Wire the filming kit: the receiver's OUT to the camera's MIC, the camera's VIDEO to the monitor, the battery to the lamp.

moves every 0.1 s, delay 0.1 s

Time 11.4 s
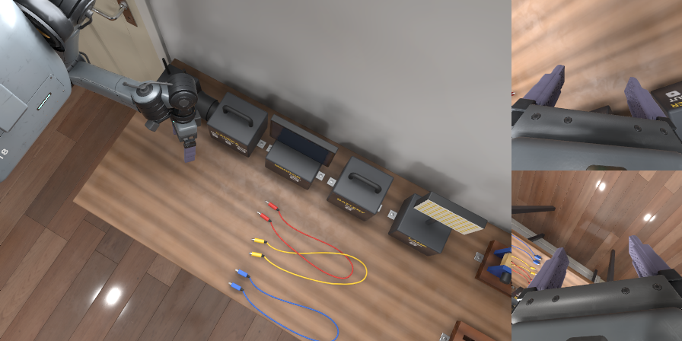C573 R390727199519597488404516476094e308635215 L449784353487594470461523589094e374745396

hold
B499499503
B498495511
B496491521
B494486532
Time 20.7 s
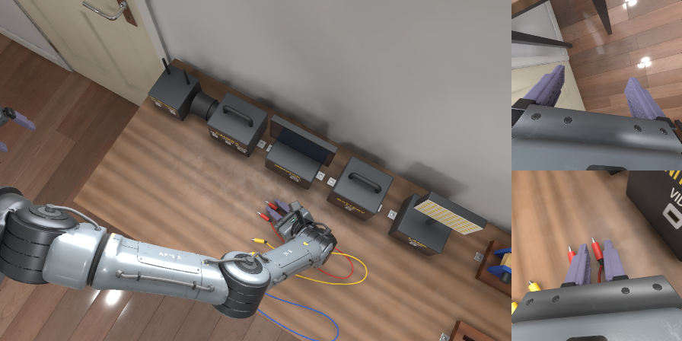C573 R512804314448561559575500566024e493698255 L329784361532594492418523447094e299745280

hold
R500502500499500500476
hold
hold
hold
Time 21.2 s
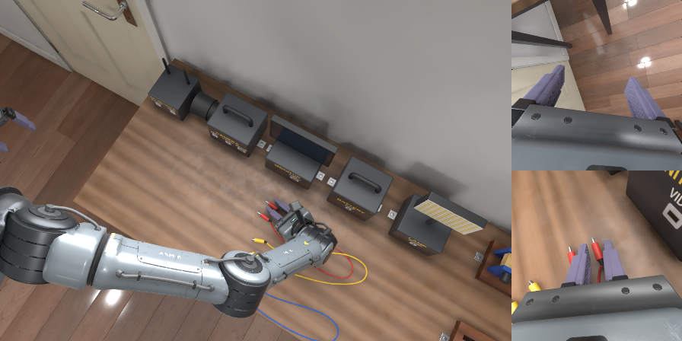C573 R513804314448562559575500566016e493698256 L329784361532594492418523447094e299745280

hold
R498502499500500500500
hold
hold
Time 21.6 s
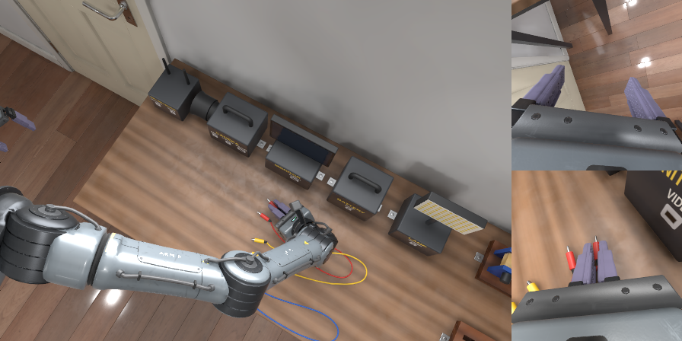C573 R513804314448562559575500566010e493698256 L330784361532594492418523447094e299745280

R496489500499501500500
R492477502499503500500
R489472508500508500500
R482474515500512500500
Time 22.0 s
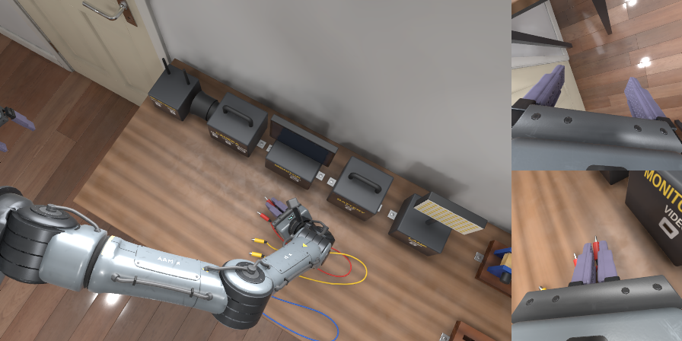C573 R510796316452562562579500561010e494689248 L330784361532594492418523447094e299745280

R477479519501515500500
R477483520501517500500
R477487519501518501500
R477491518501518501500
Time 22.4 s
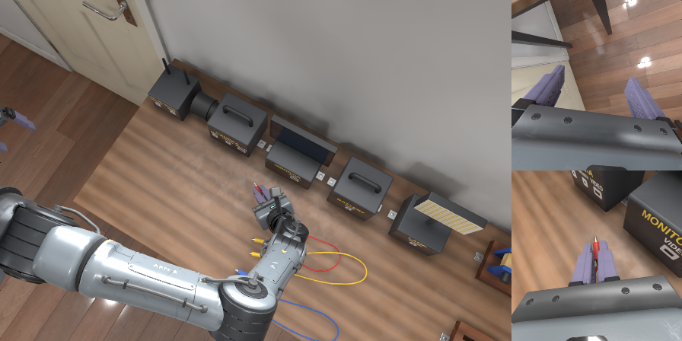C573 R500788324469562572592500540010e495677243 L329784361532594492418523447094e299745280

R478494517500518500500
R480496516500518500500
R480498516501518500500
R480499516500518500500
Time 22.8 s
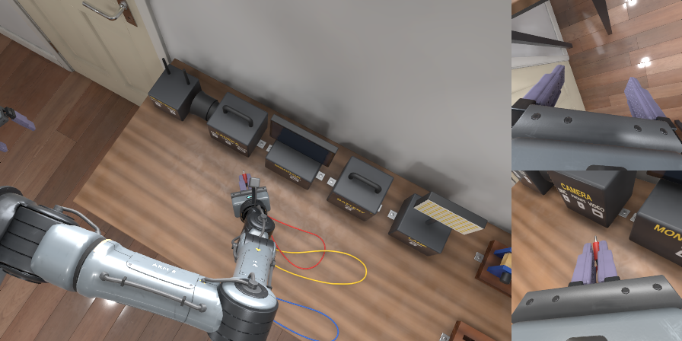C573 R490786332490562578599500513010e495675243 L329784361532594492418523447094e299745280

R480500515500517499500
R480500515500517499500
R479502515500518500500
R479503516500518500500
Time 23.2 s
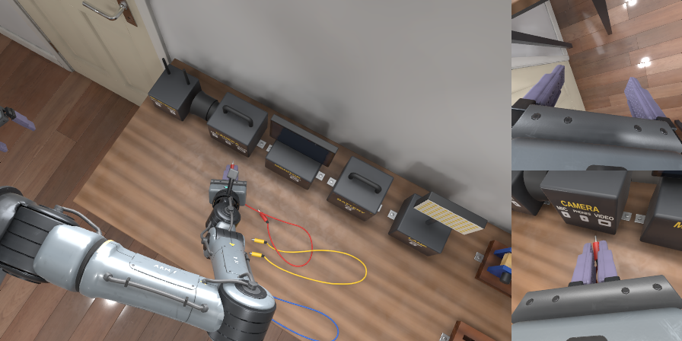C573 R481786339511562578599500486010e494683243 L329784361532595492418523447094e299745280

R477505517500518500500
R474508519500518500500
R469513521500517500500
R469516523500516499500e471564515
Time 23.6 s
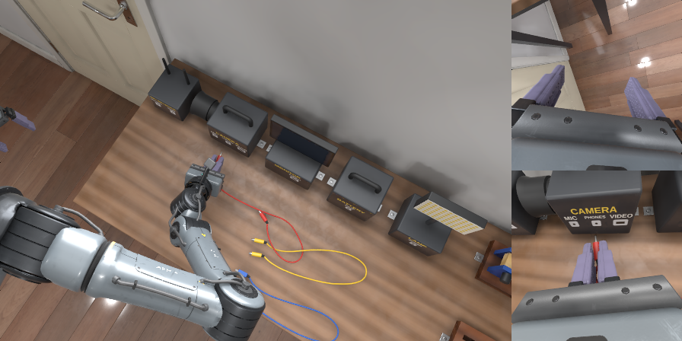C573 R470790347531562572592500460010e487705245 L329784361532595492418523447094e299745280

R480513524500512499500
R494508524500506500500
R501504514500502500500
R501501504
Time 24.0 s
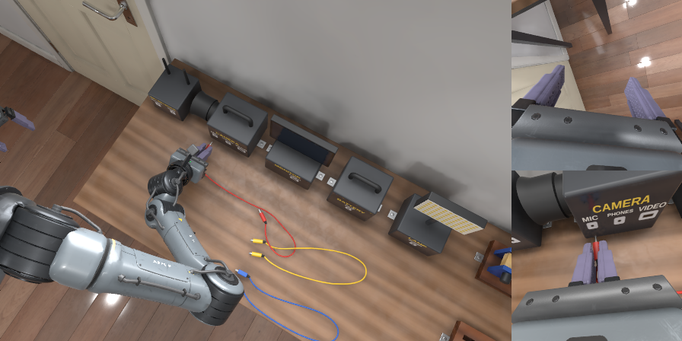C573 R465794356540562568586500449010e479720252 L329784361532594492418523447094e299745280

hold
hold
R501499502
R502499504
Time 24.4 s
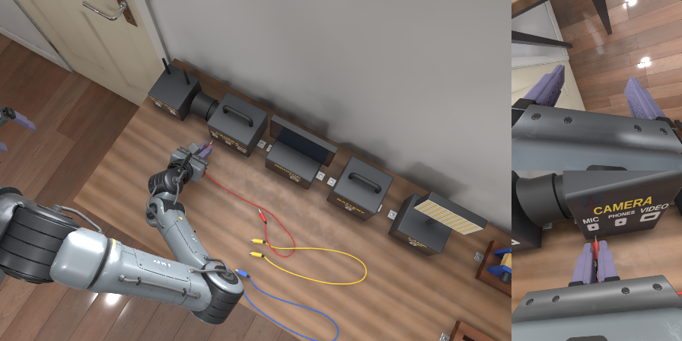C573 R465794356540562568586500450010e479720252 L329784361532594492418523447094e299745280

R502499505
R502499505
R502500504
R502500504
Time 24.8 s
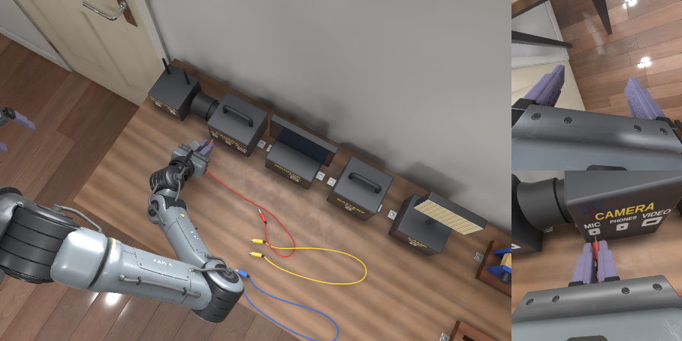C573 R466794359540562568586500450010e479720253 L329784361532594492418523447094e299745280

R502500503
R502500502
R501500502
R501500503
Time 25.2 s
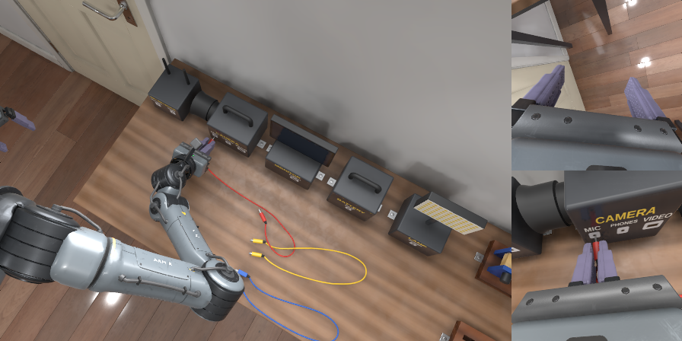C573 R466794360540562568586500450010e480720253 L329784361532594492418523447094e299745280

R502500503
R502500503
R503500503
R503500504
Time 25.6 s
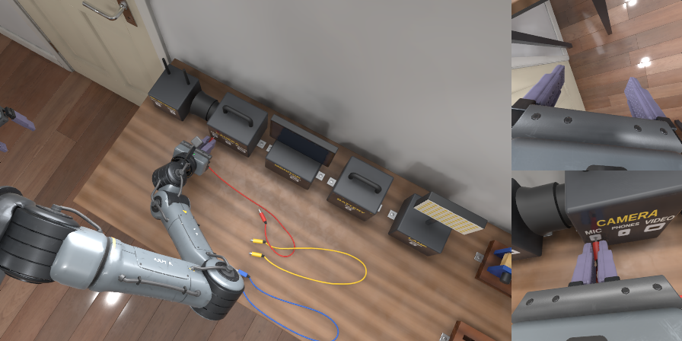C573 R467794361539562568586500450010e480720254 L329784361532594492418523447094e299745280

R503499504
R504499505
hold
hold
